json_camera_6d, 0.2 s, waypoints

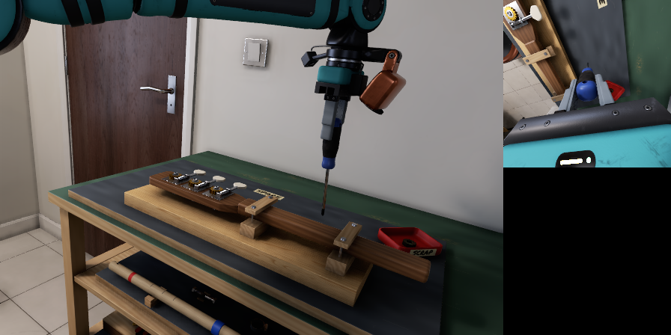R 156 -69 641, -11 95 30, 60 -18 78, 31. Camera 335, 11 -95 -30
{"arm": {"position": [0.156, -0.069, 0.641], "rotation": [-0.793, -0.263, 0.550, 0.600, -0.179, 0.780], "gripper": 0.031}}

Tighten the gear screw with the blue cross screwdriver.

{"arm": {"position": [0.126, -0.090, 0.630], "rotation": [-0.973, -0.170, 0.158, 0.201, -0.276, 0.940], "gripper": 0.022}}
